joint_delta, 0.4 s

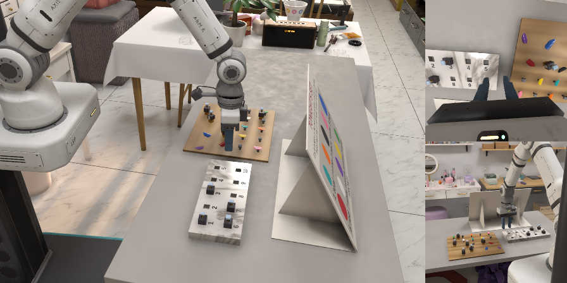R joints -2 39 107 0 34 -1, 582 21 92, 1 0 -100, -7 100 0, 31. Torso joints 543. Base. Camera 606 -848 699, -6 82 -57, 100 9 1

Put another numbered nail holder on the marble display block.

R438502496502501110500 B500500500
